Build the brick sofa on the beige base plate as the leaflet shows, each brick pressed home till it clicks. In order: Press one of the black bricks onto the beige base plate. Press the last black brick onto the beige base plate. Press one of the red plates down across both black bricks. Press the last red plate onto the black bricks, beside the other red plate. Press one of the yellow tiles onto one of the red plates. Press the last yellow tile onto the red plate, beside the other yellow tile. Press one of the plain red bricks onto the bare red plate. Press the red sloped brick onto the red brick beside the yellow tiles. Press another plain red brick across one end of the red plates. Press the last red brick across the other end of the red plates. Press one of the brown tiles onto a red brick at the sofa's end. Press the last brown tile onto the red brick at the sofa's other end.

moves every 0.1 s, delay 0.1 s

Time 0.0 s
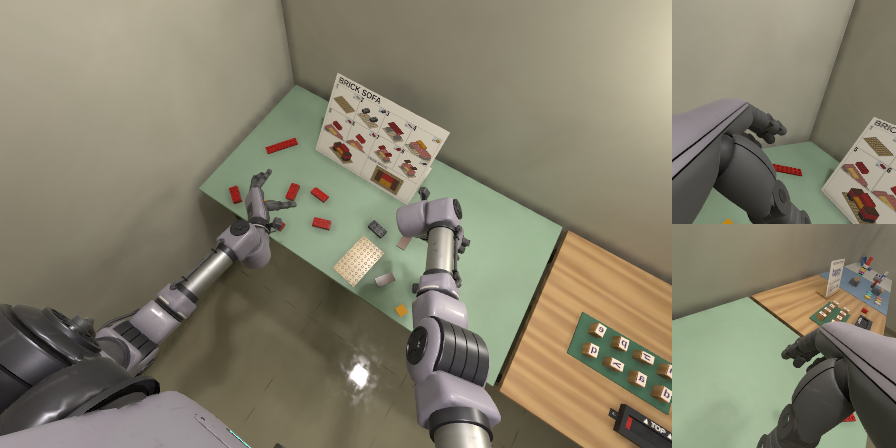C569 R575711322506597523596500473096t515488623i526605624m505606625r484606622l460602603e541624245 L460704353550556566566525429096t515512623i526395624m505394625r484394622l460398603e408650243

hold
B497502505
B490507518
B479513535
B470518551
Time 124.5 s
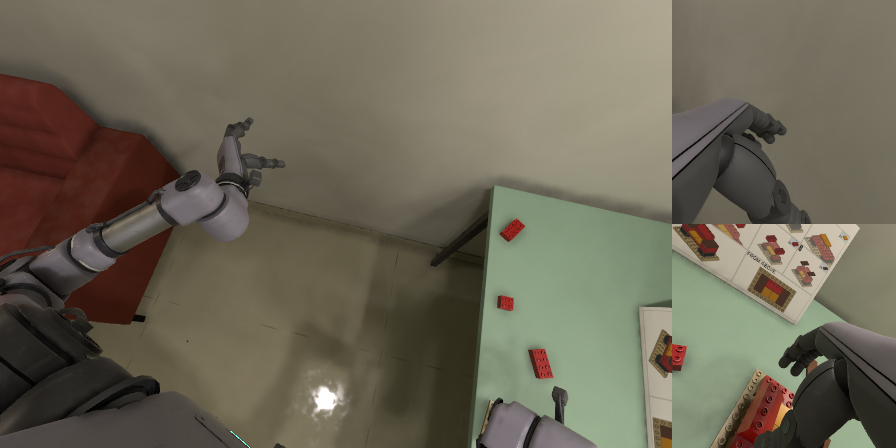C569 R607683205501600501591500457074t515502624i525591625m505591625r489540566l473538559e535652153 L459650352550556566566525429096t515512623i526394624m505394625r484394622l460398603e379626266

B518505561
B519505566
B518506566
B516505559
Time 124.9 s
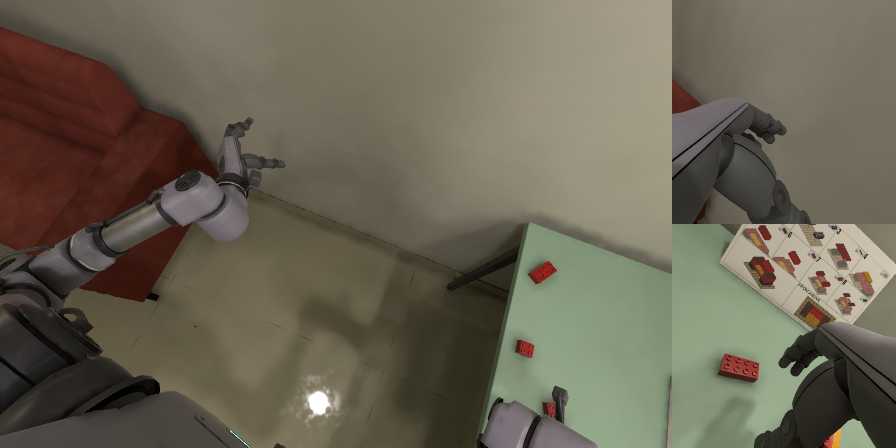C569 R608683206501600501590500457074t515502624i525591625m505591625r489540566l473538559e535652153 L460649353550556566565525429096t515512623i526394624m505394625r484394622l460398603e379626266

B513504548
B509502532
B504501514
hold
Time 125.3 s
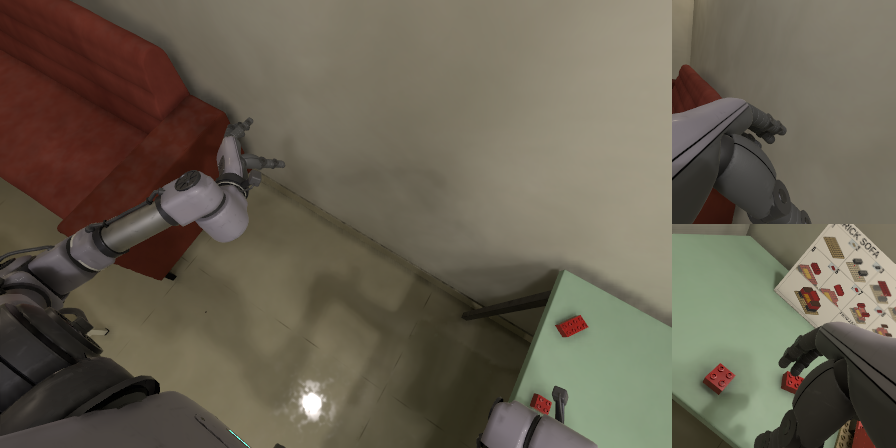C568 R607683206501600500590500457074t515502624i525591625m505591625r489540566l473538559e535652153 L460649353550556566565525429096t515512623i526394624m505394625r484394622l460398603e379626266

hold
hold
hold
R505501506502497496500
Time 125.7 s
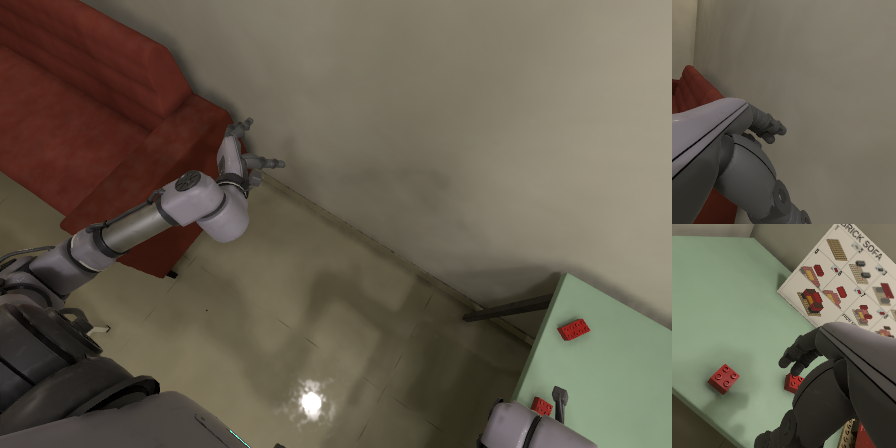C569 R607683205501600501591500457074t515502624i525591625m505591625r489540566l473538559e535652153 L460649353550556566566525429096t515512623i526394624m505394625r484394622l460398603e379626266

R512503513504493490500
R521507524506488485500
R529509533507483481500
R536509539505481482500
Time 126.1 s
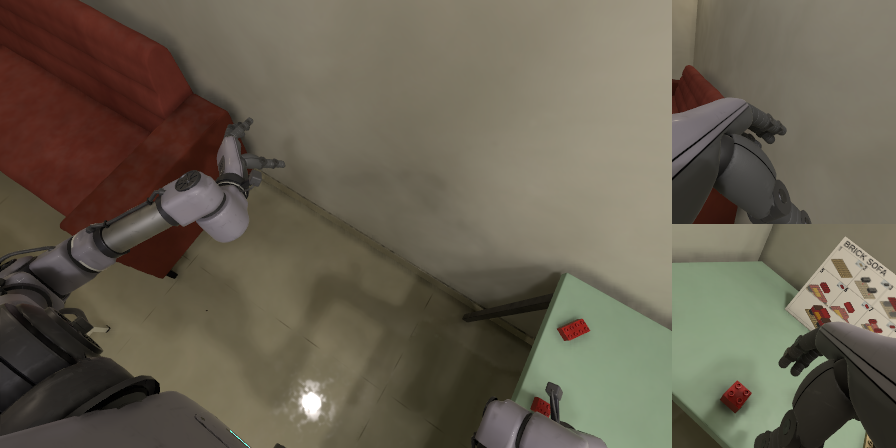C569 R613685211513599506594490466074t515502624i525591625m505591625r489540566l473538559e533652153 L460649353550556566566525429096t515512623i526394624m505394625r484394622l460398603e379626266

R540510543501479485500
R543510546498478491500
R543510546495478497500
R545509546491479504500
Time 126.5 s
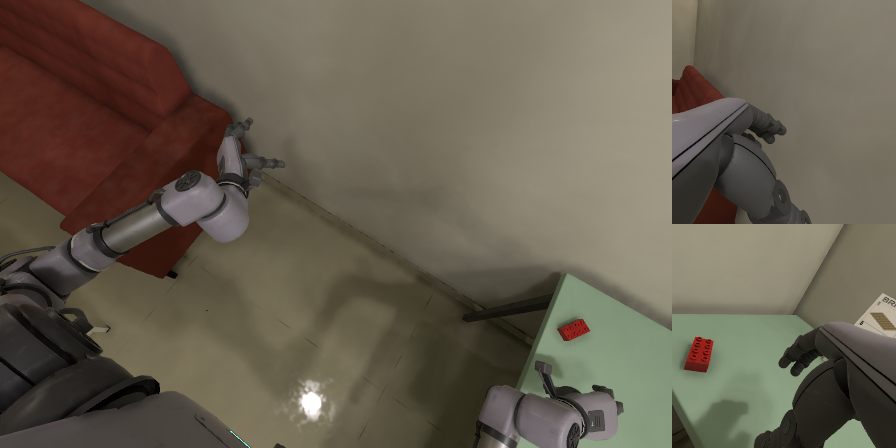C569 R629689229529595515596472494074t515502624i525591625m505591625r489540566l473538559e540653160 L460649353550556566566525429096t515512623i526394624m505394625r484394622l460398603e379626266

R544508545489480510500
R540506541489482514500
R532505532490485515500
R522503522493489512500
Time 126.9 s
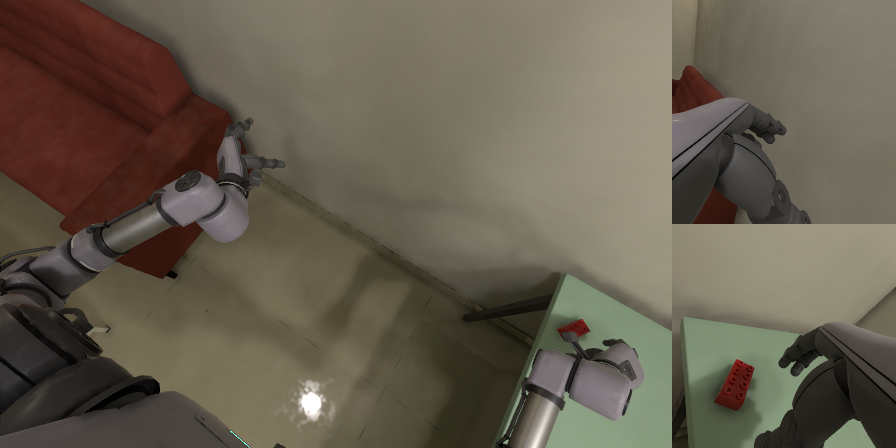C568 R647693247514599507596485526074t515502624i525591625m505591625r489540566l473538559e559651179 L460649353550556566566525429096t515512623i526394624m505394625r484394622l460398603e379626266

R512501513496493508500
R505501505498497504500
R502500502499499501500
R500500500
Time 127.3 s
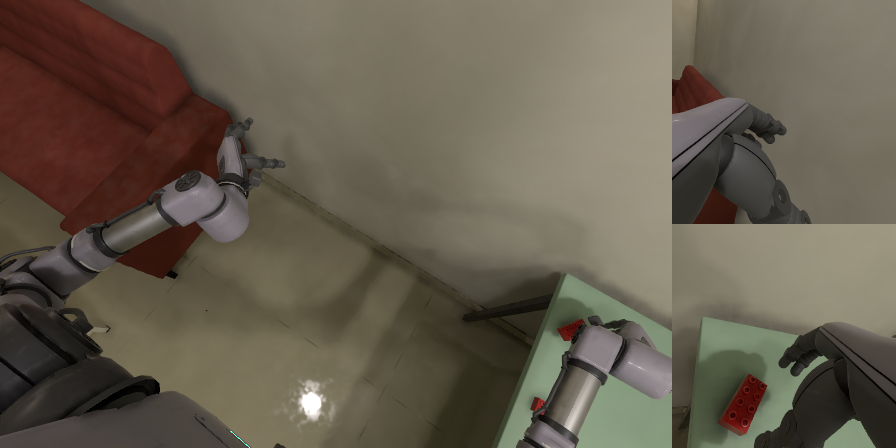C569 R653694254500600500593500537074t515502624i525591625m505591625r489540566l473538559e569646190 L460649353550556566566525429096t515512623i526394624m505394625r484394622l460398603e379626266

hold
hold
hold
R496508506
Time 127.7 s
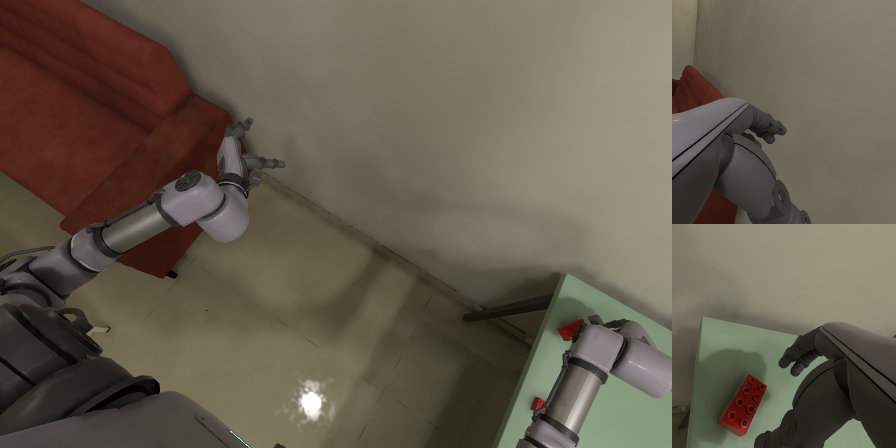C569 R653694254500600500593500537074t515502624i525591625m505591625r489540566l473538559e569646190 L460649353550556566566525429096t515512623i526394624m505394625r484394622l460398603e379626266

R493516512
R493522513
R496522509
R498519504
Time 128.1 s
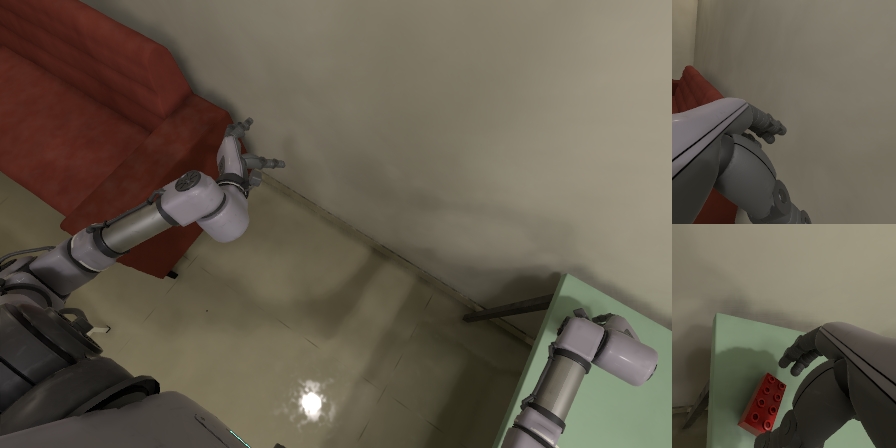C568 R650701258500600500593500537074t515502624i525591625m505591625r489540566l473538559e567647194 L459649353550556566566525429096t515512623i526394624m505394625r484394622l460398603e379626266

R499514500
R500507499
R500502500
hold
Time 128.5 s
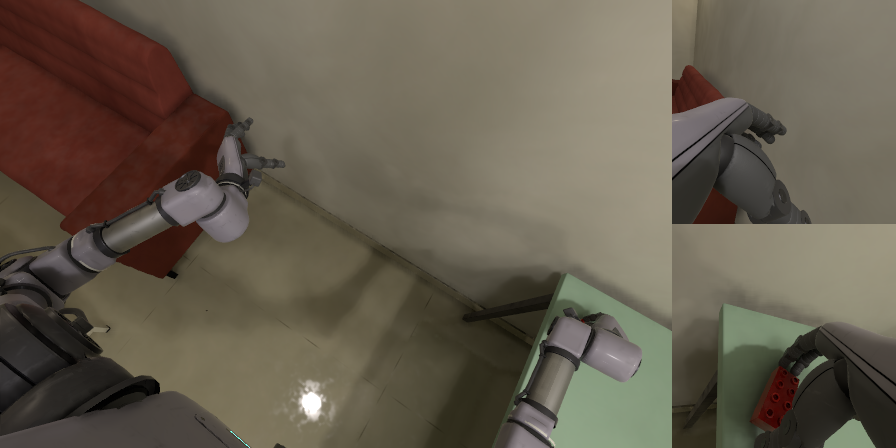C569 R650706258500600500593500537074t515502624i525591625m505591625r489540566l473538559e566646196 L460649353550556566566525429096t515512623i526394624m505394625r484394622l460398603e379626266

hold
Rt500504500i500497500m500498500
Rt500507500i499494500m500495500
Rt500507500i499494500m500495500
Rt500506500i499494500m500495500
Rt500506500i499494500m500495500
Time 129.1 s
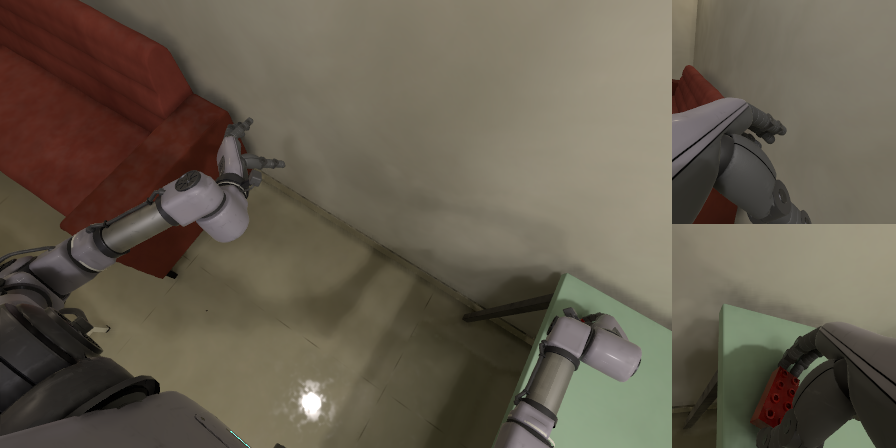C569 R650706259500600500593500537064t515508624i524586625m505587625r489540566l473538559e566646196 L460649353550556566566525429096t515512623i526394624m505394625r484394622l460398603e379626266

Rt500501500i500499500m500495500
Rt501502500i500499500m500499500
Rt501518499i499492500m500494499r500500498l500500499
Rt502534494i499484498m500487497r500500497l500500497
Rt503544489i498478497m500480495
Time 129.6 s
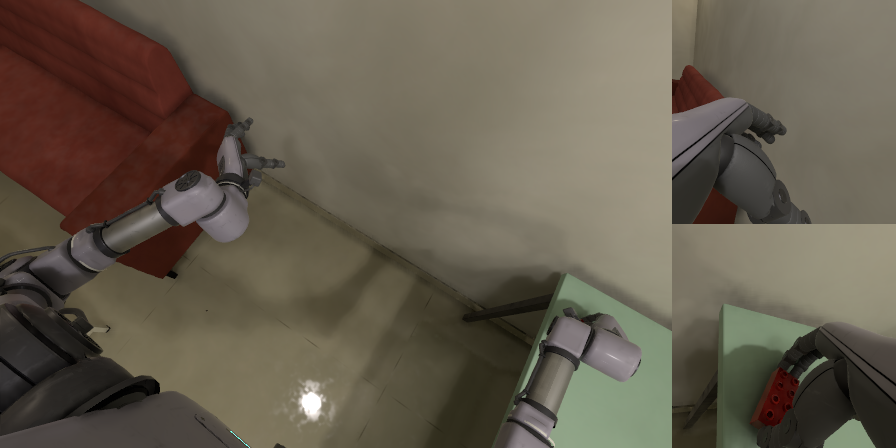C569 R650706259500600500593500537060t515509624i524584625m505584625r489540566l473538559e566646196 L460649353550556566566525429096t515512623i526394624m505394625r484394622l460398603e379626266

R500499500t504542489r500500497
R500494500t505543489i498477497m500478495r500500497l500500498
R500489500t506542488i498477496l500500498
R501483500r500500497l500500498
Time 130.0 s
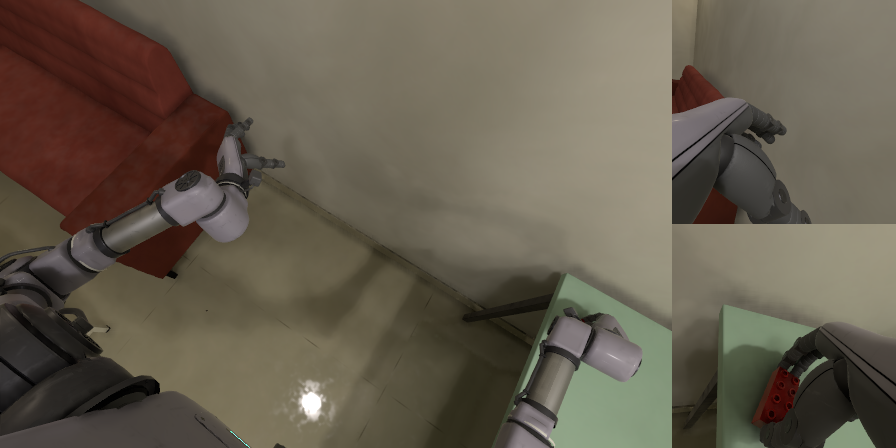C569 R650705259500600500593500537057t513511624i524583625m505584625r489540562l473538556e566646196 L460649353550556566566525429096t515512623i526394624m505394625r484394622l460398603e379626266

R501479500t506543488m500479495l500501498
R500481500
R500486500r500501498l500501498
R500493500
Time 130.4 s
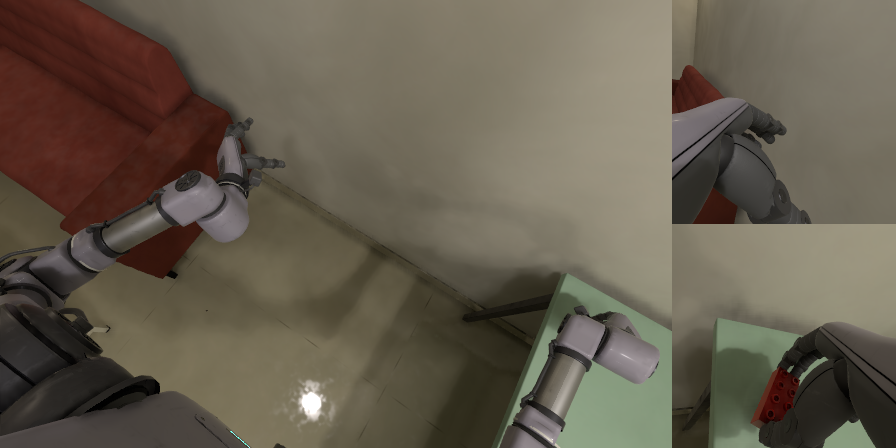C569 R650697259500600500593500537057t514511624i524583625m505583625r489540559l473539553e567647194 L460649353550556566566525429096t515512623i526394624m505394625r484394622l460398603e379626266

hold
Rr500501498l500501499
hold
B499500499
B496502492
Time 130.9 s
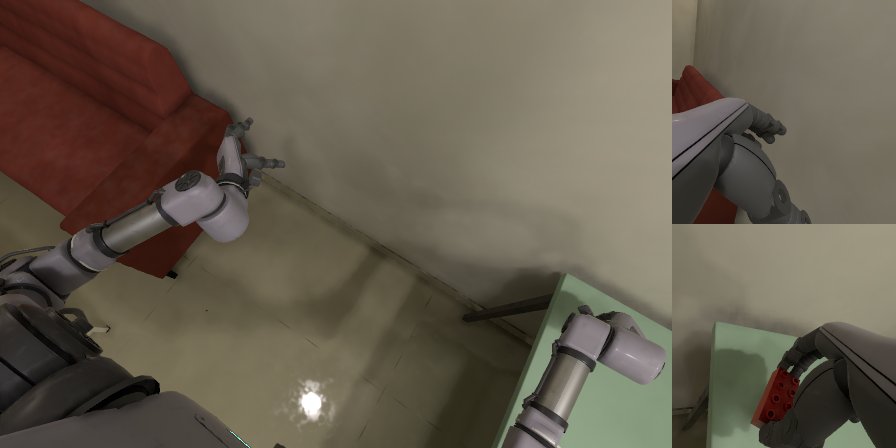C569 R650696259500600500593500537057t514511624i524583625m505583625r488542556l472540551e567646194 L460649353550556566566525429096t515512623i526394624m505394625r484394622l460398603e379626266

B491505480
B485510465
B478514451
B473517439
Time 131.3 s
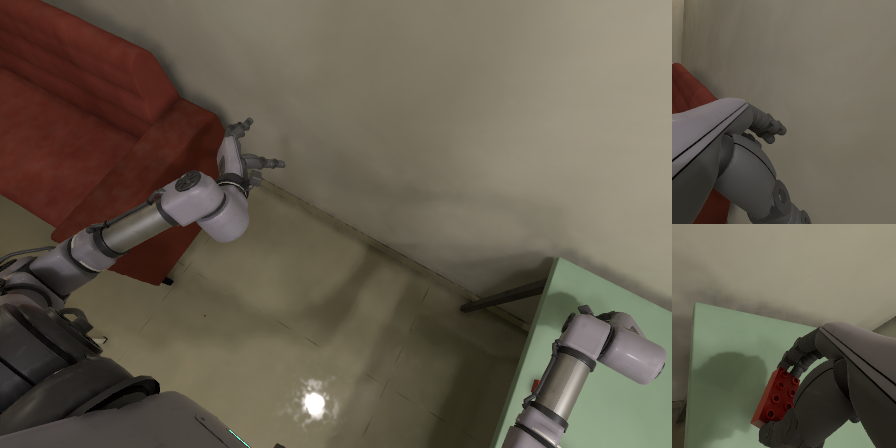C568 R650695259500600500593500537057t514511624i524583625m505583625r488542556l472540551e568647196 L460649353550556566566525429096t515512623i526394624m505394625r484394622l460398603e379626265

B470519432
B469520428
B468521426
R499500500 B469520429
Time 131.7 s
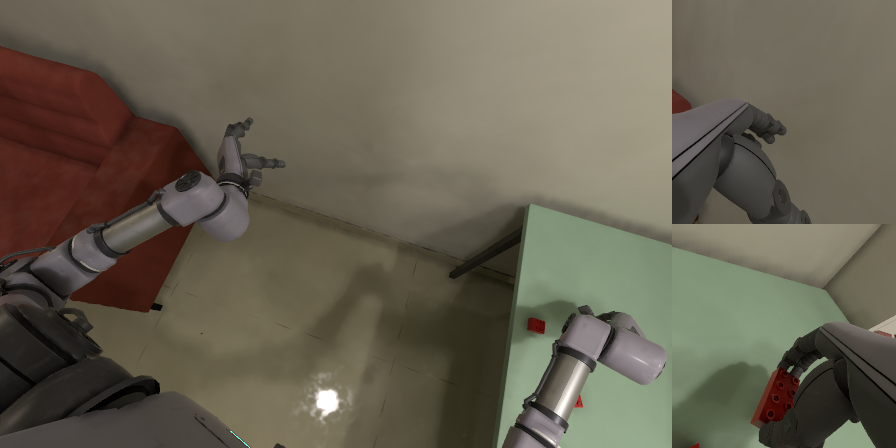C569 R650696259500600500593500537057t514511624i524583625m505583625r488542556l472540551e569646197 L460649353550556566566525429096t515512623i526394624m505394625r484394622l460398603e379626264

B470519432
B474517442
B479513453
B485510465
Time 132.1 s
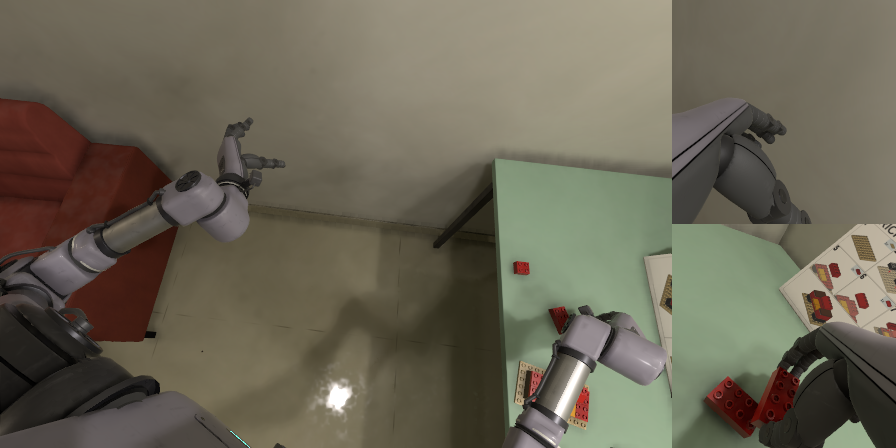C569 R650696258500600500593500537057t514511624i524583625m505583625r488542556l472540551e568646196 L460650353550556566566525429096t515512623i526394624m505394625r484394622l460398603e379626265

B491506479
hold
hold
hold
